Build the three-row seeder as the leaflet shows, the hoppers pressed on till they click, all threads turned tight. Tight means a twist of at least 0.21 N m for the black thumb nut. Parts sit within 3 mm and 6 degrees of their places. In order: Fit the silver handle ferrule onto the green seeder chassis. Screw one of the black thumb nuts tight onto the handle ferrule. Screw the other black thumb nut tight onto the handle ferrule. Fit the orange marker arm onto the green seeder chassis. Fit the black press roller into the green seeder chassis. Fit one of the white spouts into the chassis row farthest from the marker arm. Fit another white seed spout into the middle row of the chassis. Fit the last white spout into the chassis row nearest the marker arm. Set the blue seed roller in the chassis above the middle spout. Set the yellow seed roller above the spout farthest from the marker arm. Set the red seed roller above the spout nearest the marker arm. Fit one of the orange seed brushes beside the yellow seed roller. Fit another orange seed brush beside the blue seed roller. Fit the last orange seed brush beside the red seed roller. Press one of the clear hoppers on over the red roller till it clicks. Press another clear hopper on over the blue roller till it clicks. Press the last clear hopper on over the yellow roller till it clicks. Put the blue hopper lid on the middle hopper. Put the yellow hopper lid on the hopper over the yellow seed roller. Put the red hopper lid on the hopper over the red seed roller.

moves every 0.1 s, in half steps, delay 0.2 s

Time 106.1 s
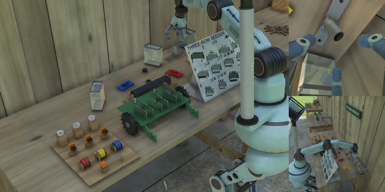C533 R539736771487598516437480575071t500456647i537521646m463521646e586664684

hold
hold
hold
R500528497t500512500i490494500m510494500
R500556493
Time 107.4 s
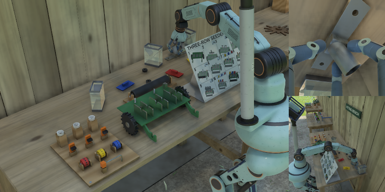C533 R540758769487598516437479575040t500472646i524514645m476514645e585668685

R500502500i506503502
R500514500i503501501
R500526500
R500520500m499500500
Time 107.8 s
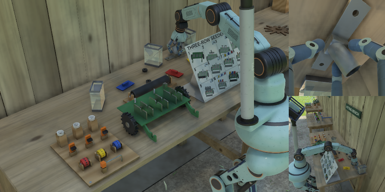C533 R540759768487598516437479575044t500470646i526515647m474515647e585669685

R500508500
hold
hold
Rt500505500i494497500m505497500
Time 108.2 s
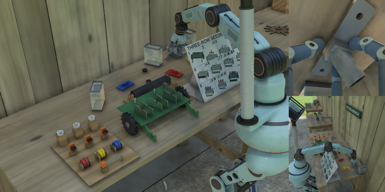C533 R540762768487598516437479575045t500470646i527515647m474515647e584670686

Rt500511500i489494500m510494500
Rt500504500i497499499m503499499
Rt500503498i493496496m506497497
Rt500508495i484491491m515492492
Rt500511494i481490490m517491491
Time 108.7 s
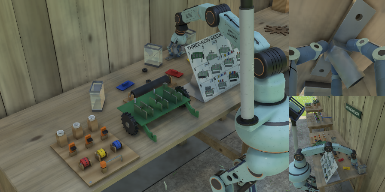C533 R539762768487598516437479575035t500476647i523513647m478512647e584670686

Rm517492491
hold
Rt500509496
Rm516493492
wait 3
R500496500
hold
hold
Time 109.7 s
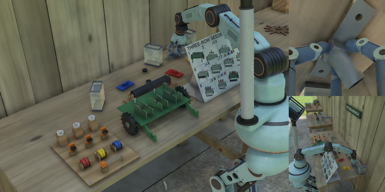C533 R540762769487598516437479575031t500478644i522511645m479510645e584671686

R500468497
R499438494
R493406478t500511495i479491490m519492490
R489384460t500513494i477490488m522491489
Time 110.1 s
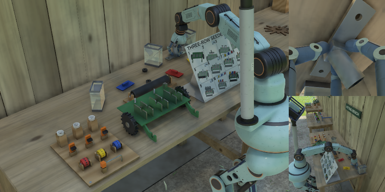C533 R539758768487598516437479575031t500478644i522511645m479510645e585666685

R484370450t500515493i475489486m524490487
R483382441
R472414421
R466450400
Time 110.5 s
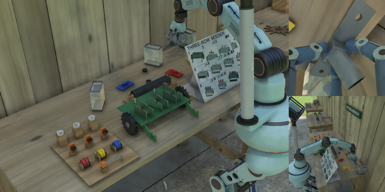C533 R537733760487598517437479575030t500478644i521511645m479510645e586647675

R461480382
R462494375
R459502371
R459502371499498502500
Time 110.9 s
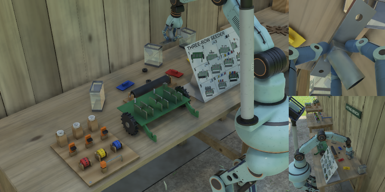C533 R529724737487598517437479575030t500478644i521511645m479510645e585630659

R459502371
R458502372
R458504372
R459504371
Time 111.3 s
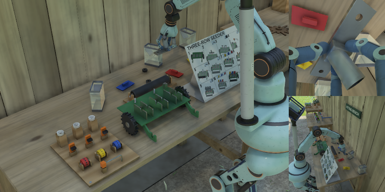C533 R520725708486598517437478574030t500478644i521511645m479510645e585622645

R460502373497500500500
R458502369
R460502373
R459502371
